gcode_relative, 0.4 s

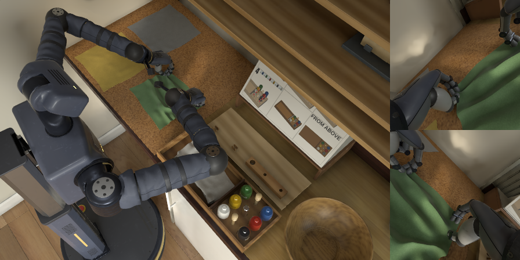R 539 51 16, 3 1 -100, 96 29 3, 22, tips 15 26 124, 23 63 125, 6 63 124, -10 40 65, -21 39 58. L 533 258 13, 5 0 -100, -100 6 -5, 0, tips 16 -44 120, 22 -59 123, 6 -57 122, -10 -40 61, -21 -39 56. Base. Camera 67 -691 1332, 27 42 -87, 84 -55 0

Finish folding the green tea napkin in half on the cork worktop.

T1 G91 G1 X3.8 Y1.6 Z0.1 A0.4 B0.0 C0.1 S15.5
T1 M100 (thumb) 0.4 2.3 -0.9
T1 M100 (index) -1.0 -1.8 -0.3
T1 M100 (middle) 0.0 -1.6 0.2
T1 M100 (ring) -0.3 0.4 0.7
T1 M100 (little) -0.3 0.0 0.1
T2 G91 G1 X3.4 Y-0.5 Z0.0
T2 M100 (thumb) 0.1 -2.9 -0.6
T2 M100 (index) 0.1 2.7 -1.0
T2 M100 (middle) 0.1 3.3 -1.2
T2 M100 (ring) 0.1 -0.3 -3.0
T2 M100 (little) -0.7 -1.1 -2.7
